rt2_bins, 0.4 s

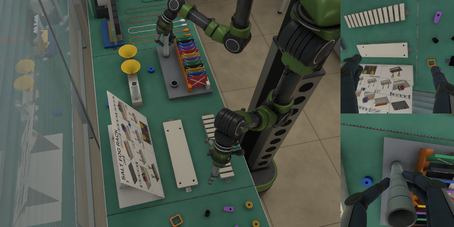R 352 -444 120, -4 0 -100, -98 -18 4, 19, tips 0 -19 144, 12 17 146, -12 17 146. L 366 338 263, 10 -26 -96, 24 94 -23, 126, tips 0 75 145, 12 -74 147, -12 -74 147. Base. Camera 622 785 1299, -13 -55 -83, -97 24 0

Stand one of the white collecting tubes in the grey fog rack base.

0 128 128 115 128 128 128 246 128 128 128 128 128 128 128 128 128 128 128 128 128 128 128 0 128 128 128 128 128 128 128 128 128 128 128 128
